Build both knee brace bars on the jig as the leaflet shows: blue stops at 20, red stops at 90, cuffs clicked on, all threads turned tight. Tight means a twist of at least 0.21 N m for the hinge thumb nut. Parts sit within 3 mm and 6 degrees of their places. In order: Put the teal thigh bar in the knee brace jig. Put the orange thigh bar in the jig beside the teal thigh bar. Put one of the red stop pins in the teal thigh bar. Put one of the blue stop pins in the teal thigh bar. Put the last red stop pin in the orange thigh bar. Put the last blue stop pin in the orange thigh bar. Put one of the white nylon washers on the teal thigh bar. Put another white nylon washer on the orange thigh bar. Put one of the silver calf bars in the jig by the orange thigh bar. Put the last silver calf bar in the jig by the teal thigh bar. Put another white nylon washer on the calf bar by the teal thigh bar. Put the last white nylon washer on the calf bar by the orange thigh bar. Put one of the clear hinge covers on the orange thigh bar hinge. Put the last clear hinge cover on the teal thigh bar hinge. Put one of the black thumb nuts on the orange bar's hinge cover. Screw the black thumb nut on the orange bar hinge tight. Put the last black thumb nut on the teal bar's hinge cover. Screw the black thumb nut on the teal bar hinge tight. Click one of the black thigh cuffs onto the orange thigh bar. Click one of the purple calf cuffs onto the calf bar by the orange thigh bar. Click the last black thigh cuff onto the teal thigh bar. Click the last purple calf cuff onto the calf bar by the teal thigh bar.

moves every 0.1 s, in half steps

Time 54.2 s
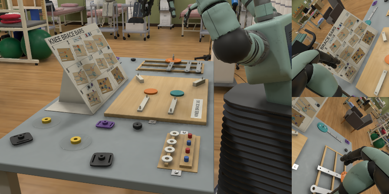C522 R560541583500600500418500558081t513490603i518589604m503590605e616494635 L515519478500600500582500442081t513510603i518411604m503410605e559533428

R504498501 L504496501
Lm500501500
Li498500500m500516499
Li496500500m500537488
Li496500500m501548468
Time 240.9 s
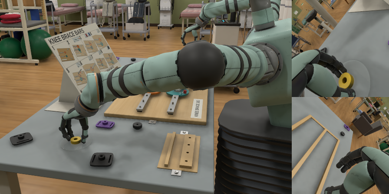C522 R563575640500600500409500541042t513512605i518567605m503567605e653515606 L453601433498600501592503462031t512485605i520442606m505441605e530533380

Li500499500m500499500
Lt501494500
Lt500493500
Lt500493500
Lt500493500
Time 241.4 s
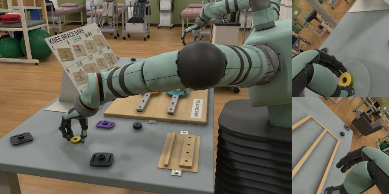C522 R563575640500600500409500541042t513512605i518567605m503567605e653515606 L453601433498600501592503462028t512481605i520440606m505440605e530533380

Lt500492499
Lt500497499i500502500m500501500
Lt501492498i500506499m500505499
Lt501487496i499509498m500508498
Lt502482494i499510497m500509497
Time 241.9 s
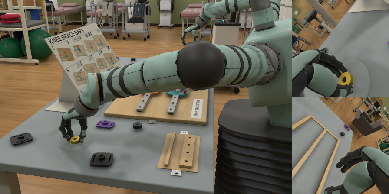C522 R563575640500600500409500541042t513512605i518567605m503567605e653515606 L453601433497600501592503462024t512477605i520441605m506441605e530533380

L502496499t502483495
L502474499
L504444501
L512418509500506500500t501488497i499506499m499506498
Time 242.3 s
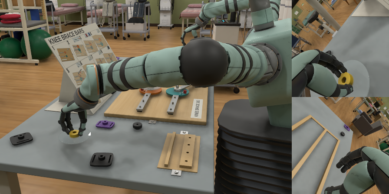C522 R563575640500600500409500541042t513512605i518567605m503567605e653515606 L453594433497600501592503461023t513477604i520442605m506441605e532531379

L521406520500512500500
L538424535500520500500t501487496
L553450551500528500500t502485496i499508499m500507498
L562474562500534500500t502483495i498508498m500508497
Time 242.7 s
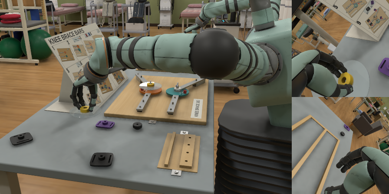C522 R563575640500600500409500541042t513512605i518567605m503567605e653515606 L462579443497600502584504446023t513477604i521442606m505441605e536527378

L568490570501538498500
L572498573499538498500
L572500573500540500500i499508498
L573500574500540500500
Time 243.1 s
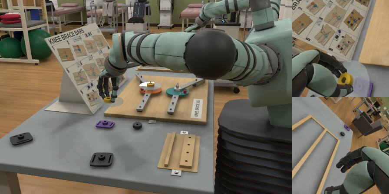C522 R563575640500600500409500541042t513512605i518567605m503567605e653515606 L478579459497600501565503424023t513477605i520442605m505441605e534527379

L574498572501538498500
L572498573501540498500e467506522
L572500573501540498500
L572498573501540498500
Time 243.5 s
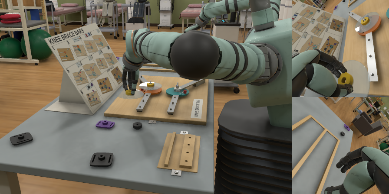C522 R563575640500600500409500541042t513512605i518567605m503567605e653516606 L493580475498600501539502408023t513477605i520442605m505441605e528529383

L572498571501540498500
L572498571500538500500
L574500572500538500500
L572498571501538498500
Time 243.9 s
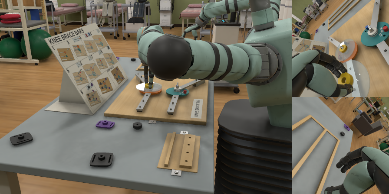C522 R563575640500600500409500541042t513512605i518567605m503567605e653515606 L509580491499600501510501401023t513477605i520442605m505441605e517532393

L572498571501538498500
L572500571501540498500
L570500571500540500500
L569498568500536500500
